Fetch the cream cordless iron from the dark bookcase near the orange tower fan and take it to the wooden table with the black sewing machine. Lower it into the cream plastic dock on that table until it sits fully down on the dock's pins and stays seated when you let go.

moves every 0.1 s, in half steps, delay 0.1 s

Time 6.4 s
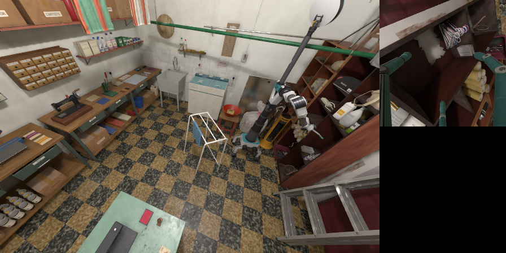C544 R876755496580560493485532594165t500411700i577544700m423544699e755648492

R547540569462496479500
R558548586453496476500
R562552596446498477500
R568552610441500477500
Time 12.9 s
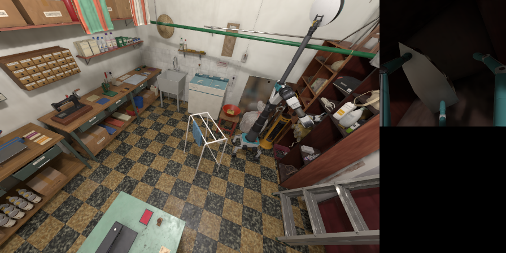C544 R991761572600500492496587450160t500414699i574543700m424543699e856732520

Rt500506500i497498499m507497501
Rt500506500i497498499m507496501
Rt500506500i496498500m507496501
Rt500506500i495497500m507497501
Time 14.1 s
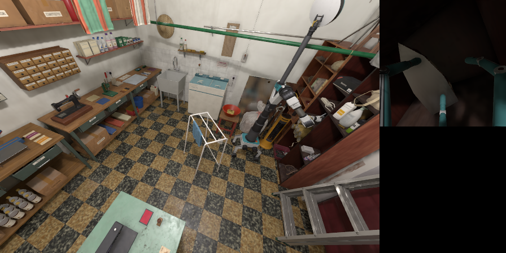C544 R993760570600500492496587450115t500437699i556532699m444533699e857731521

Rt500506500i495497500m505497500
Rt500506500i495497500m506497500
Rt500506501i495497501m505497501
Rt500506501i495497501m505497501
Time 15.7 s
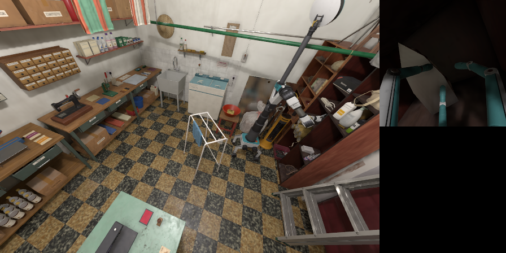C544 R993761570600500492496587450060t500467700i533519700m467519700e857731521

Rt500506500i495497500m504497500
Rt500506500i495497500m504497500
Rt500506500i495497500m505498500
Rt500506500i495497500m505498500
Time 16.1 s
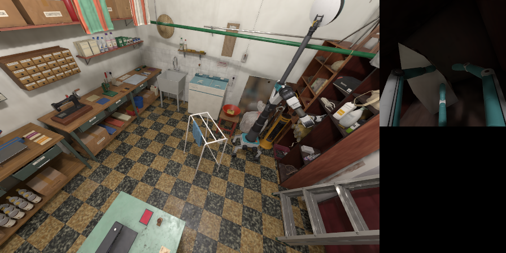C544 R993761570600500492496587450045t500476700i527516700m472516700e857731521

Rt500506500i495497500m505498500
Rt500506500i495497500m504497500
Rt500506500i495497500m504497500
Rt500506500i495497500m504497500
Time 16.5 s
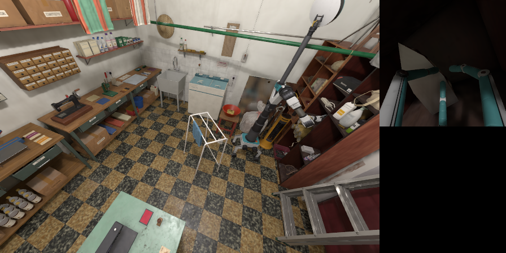C544 R993761570600500492496587450030t500484700i520512700m478513700e857731521

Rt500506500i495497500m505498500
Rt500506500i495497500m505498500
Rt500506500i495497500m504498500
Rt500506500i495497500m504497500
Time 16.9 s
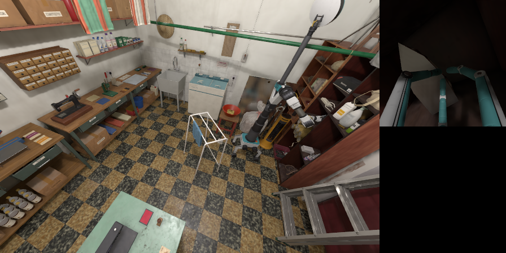C544 R993761570600500492496587450015t500492700i513508700m484510700e857731521

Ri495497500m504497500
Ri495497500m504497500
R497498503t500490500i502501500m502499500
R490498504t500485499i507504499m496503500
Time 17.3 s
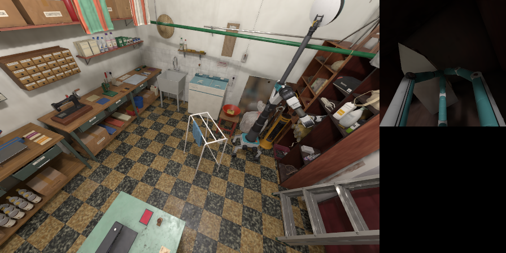C544 R993761570600500492496587450003t500497700i508505700m489506700e857731521

R482498507t500482499i512507499m490506500
R473498518500498500500t500483500i514508500m486508500
R469496534500496500500t500484500i515508500m485508500
R470496552500494500500t500484500i515508500m485508500e501502501
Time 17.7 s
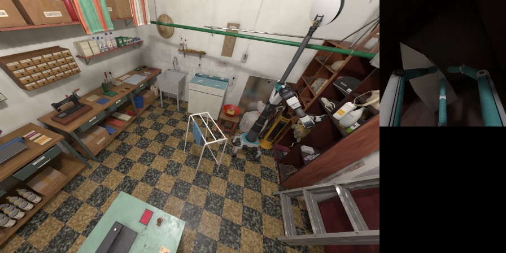C544 R991761571600500492496587450034t500476699i520512699m480512700e856732520

R476496566500492500500t500484500i515509500m486508500
R483498574500492500500t500484500i515509500m486509500
R489498571500492500500t500484500i515509500m485509500
R491498557t500484500i515508500m485509500
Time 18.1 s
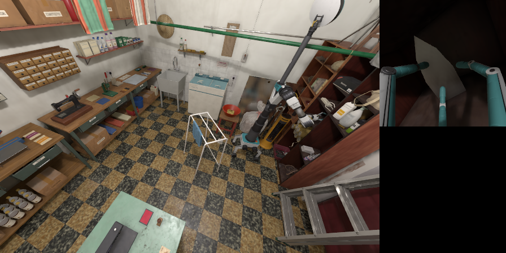C544 R987761580600500496498587450079t500454699i540523700m461523700e856732521

R494498540499496499500t500484500i514508500m485508500
Rt500484500i514508500m485508500
Rt500484500i514509500m486508500
Rt500484500i515509500m486508500
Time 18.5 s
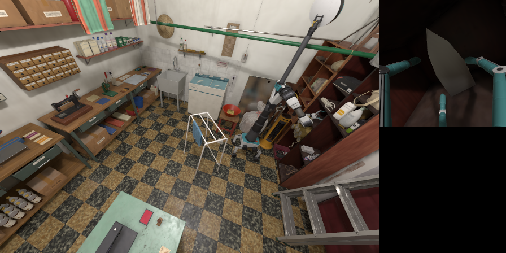C544 R986761587600500498499587450124t500431700i559534700m441534700e858734525

Rt500488500i511506500m489506500
hold
hold
R506496503
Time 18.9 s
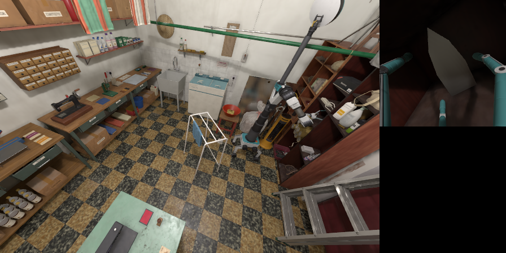C544 R986761588600500499500587450160t500414700i575543700m425543700e858734525

R514496503
R528496503
R541496501
R551496497500500503500
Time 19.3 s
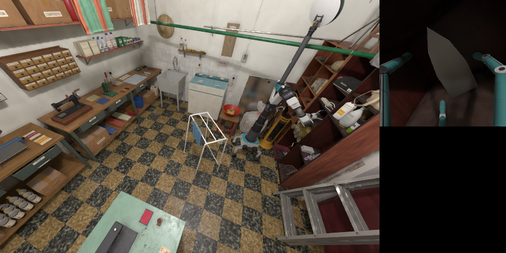C544 R989761588600499499500587450160t500414700i575543700m425543700e859734526

R554496494
R548496489
R541496487t500503500i498499500m501500500
R528496489t500505500i497498500m503499500
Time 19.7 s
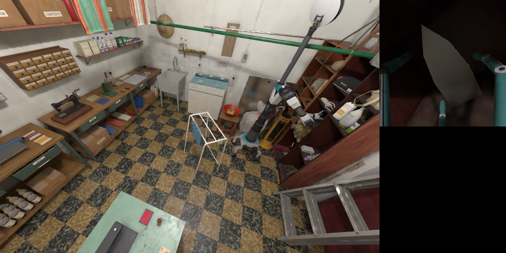C544 R998761586600501499499587450160t500414700i575543700m425543700e862732529

R517498489t500505500i497498500
Rt500505500i497498500m503498500
Rt500505500i497498500m503498500
Rt500505500i497499500
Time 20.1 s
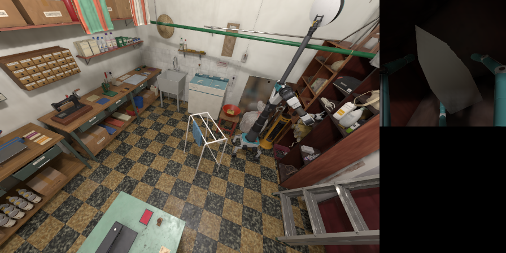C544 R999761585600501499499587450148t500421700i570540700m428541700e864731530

Rt500505500i497499500m499501500
Rt500505500i497498500
Rt500505500i497498500
Rt500505500i497498500
Rt500505500i497498500m499501500
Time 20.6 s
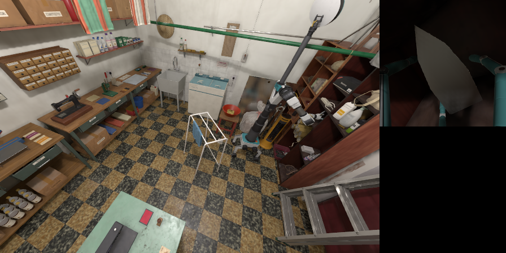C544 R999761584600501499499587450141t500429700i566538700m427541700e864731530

Rt500505500i497498500
Rt500505500i497498500
Rt500505500i497498500
Rt500505500i496498500
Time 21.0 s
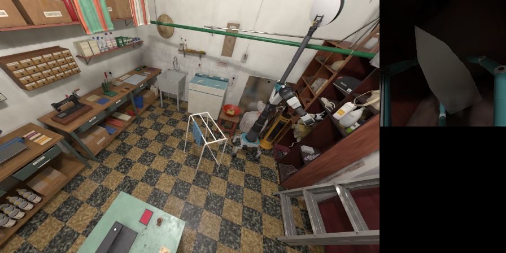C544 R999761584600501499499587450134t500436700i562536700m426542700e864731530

Rt500505500i496498500
Rt500505500i496498500
Rt500505500i496498500
Rt500499500i496498500
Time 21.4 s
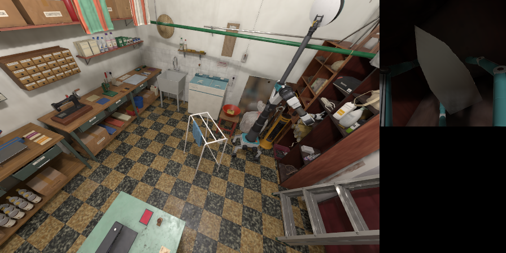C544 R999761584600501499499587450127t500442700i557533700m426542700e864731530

Rt500499500i496498500
Ri496498500
Ri496498500
Ri496498500
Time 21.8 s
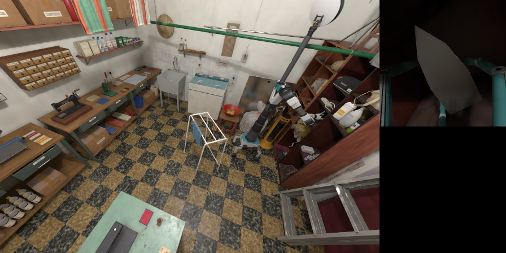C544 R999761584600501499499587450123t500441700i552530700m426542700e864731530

Ri496498500
Ri496498500
Ri496497500
Rt500501500i499499500
Rt500511500i488493499m513493503
Rt500521499i475486497m527485504
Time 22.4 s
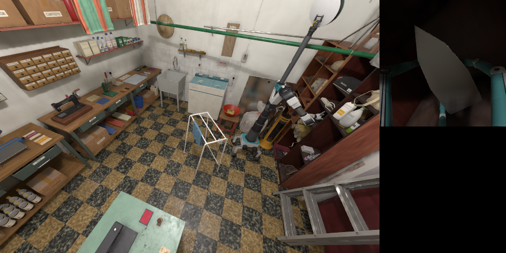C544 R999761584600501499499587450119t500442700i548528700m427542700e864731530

Rt500528497i466480494m535481503
Ri464478493m528488502
Rt500524497i463476492m521497501
R499498499i467477494m520500501
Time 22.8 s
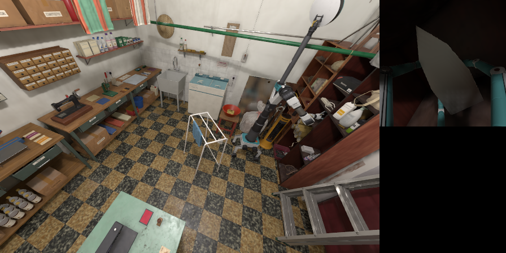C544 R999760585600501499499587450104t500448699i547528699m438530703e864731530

R497496500501500499500i468476494m521501501
R499488499i469475494m522501501
R497482500503500497500
R496474501504500499500t501521498i469473494m522500501
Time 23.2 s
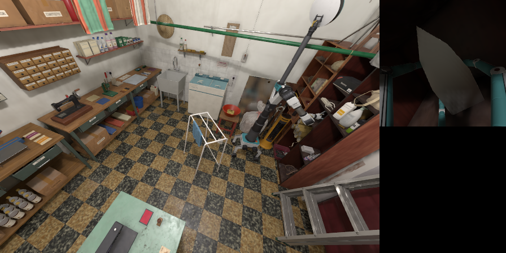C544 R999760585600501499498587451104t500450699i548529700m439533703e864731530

R492468503504500499500
R479464507504500496500t501516498i469469493m522496500e497490483
R462466513
R439470521501500496500t501515498i468467493m519495500
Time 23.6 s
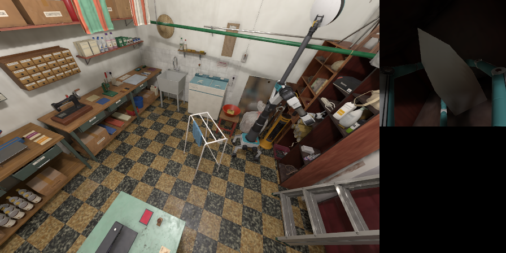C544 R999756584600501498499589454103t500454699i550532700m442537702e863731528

R418478525t501514498m517497501
R402484530t501515498m516498501
R391490532t501515498m515499501
R387492534t501515498
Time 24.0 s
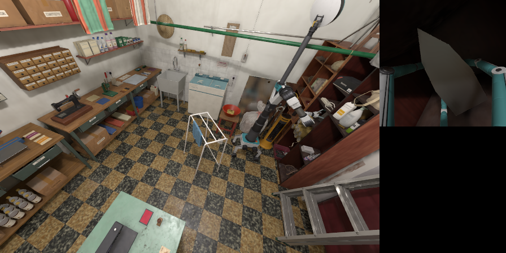C544 R987754588600500498499589454103t500454699i550531700m443537702e859732524

R384494534t502515498m514499500e458518474
R384494534t502514498m514500500e459518479
R384494534t502514498e459518482
R385494532t502514499i468467494e459522484
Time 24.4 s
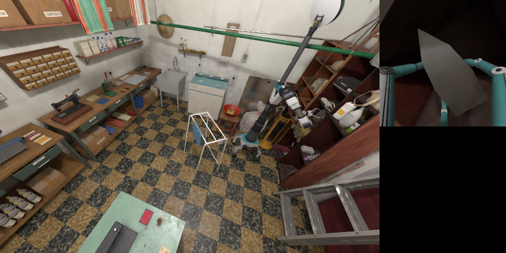C544 R969754593600500498499589454103t500454699i550531700m443538702e852735519

R384494534t502514499m514500501e459524487
R385494532t501514499e459524490
R384494534t502514498i468466494m514501501e460524494
R384494534t502514498e460524494
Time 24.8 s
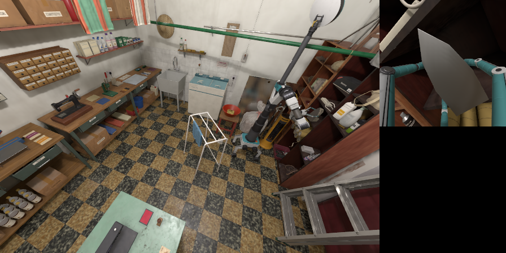C544 R951754597600500498499589454103t500455699i551531700m443539702e845739517

R384494531500498497500t502514498
R385490524500492497500t502513498m513499500
R385488515499484499500t502513498
R385480504499472499500t502513498i466467493
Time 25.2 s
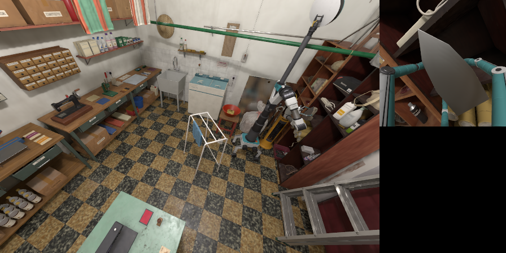C544 R932754602600500501500589455103t500455699i552531700m444540702e839743517

R385478493499462499500t502513498m513498501e431436402
R385474484500454497500t502513498e422408385
R387472480500450497500t502513498e417388382
R387470480500448497500t502513498m513498501e408374388
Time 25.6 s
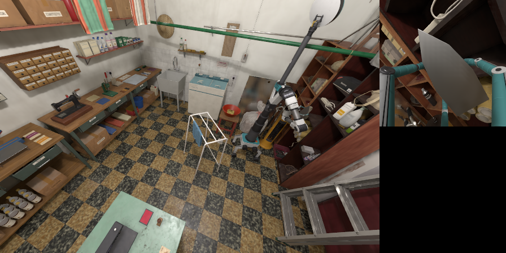C544 R914751602598500521510589456103t500456699i551531700m444540702e828736503

R390470480499448499500t502513498i465467493
R398474483499450499500t502513499
R411478484499456499500t502513499
R429484489500464500500t502513499
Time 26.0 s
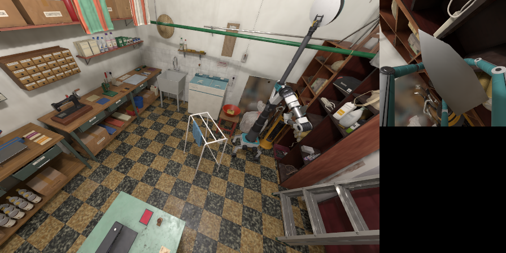C544 R897746600588499547522589460103t500456699i551530700m443540702e814717487

R451488493500474500500t502513498
R470492499t502513498
Rt502513498m513497501
Rt502512498i466468493
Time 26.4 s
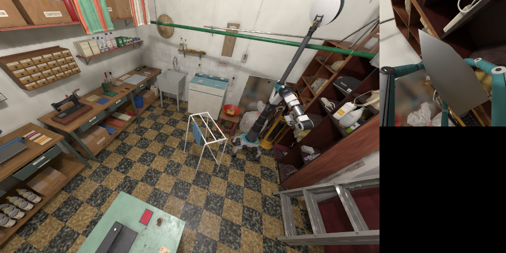C544 R888745599581500559527589464103t500456699i551531700m443540702e806705482

Rt502512498i465467493
Rt502512498
Rt502512498
Rt502513499
Rt502512499 B501497496
Rt502512499 B503492488
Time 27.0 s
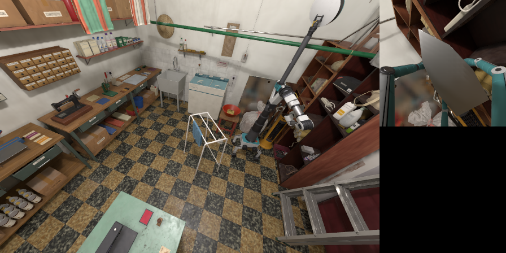C544 R888745599581500559527589464103t500456699i551530700m443540702e805705481

R497496500500500497500t502513498i464467493 B505486479
Rt502513498 B506481470
Rt502513498 B508475461
Rt502513498i465468493 B509470454
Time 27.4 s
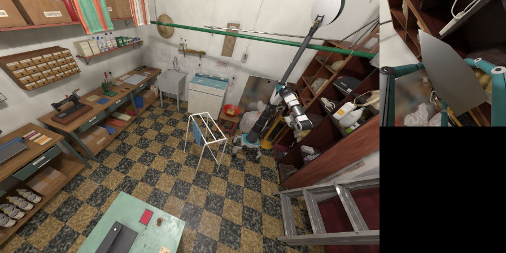C544 R887745589584500554525589462102t500456699i551530700m443540702e797704476

Rt502513498 B511466447
Rt502512498 B512462441
Rt502512499i464467493 B512458434
Rt502512499 B513455429
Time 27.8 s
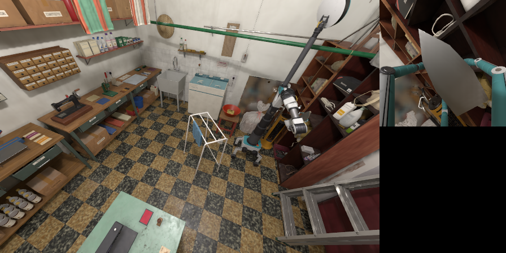C544 R882745560592500540519589459102t500456699i551531700m443540702e774704463

Rt502512498i465468493 B514452425
Rt502513498 B514450422
Rt502513498i464468493 B514448420
Rt502512499 B515447419
